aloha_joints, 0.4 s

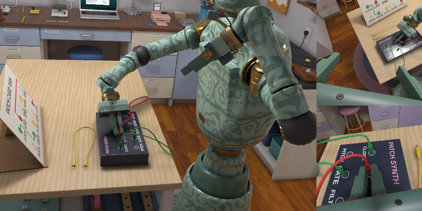R joints 69 23 -75 80 123 -59 137, 503 52 878, -7 82 -57, 100 9 0, 9. L joints 91 74 -23 134 -119 124 -27, 359 287 1227, 63 -27 -73, -62 -74 -26, 110. Torso joints 280. Base. Camera 762 1135 1604, -31 -82 -48, -95 29 10
[1.595, 1.289, -0.400, 2.335, -2.080, 2.171, -0.474, 1.00, 1.209, 0.394, -1.302, 1.394, 2.141, -1.025, 2.398, 0.08, 0.280, 0.000, 0.000, 0.000]

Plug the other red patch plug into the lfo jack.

[1.595, 1.288, -0.403, 2.331, -2.083, 2.171, -0.476, 1.00, 1.184, 0.380, -1.303, 1.358, 2.139, -1.024, 2.361, 0.00, 0.280, 0.000, 0.000, 0.000]
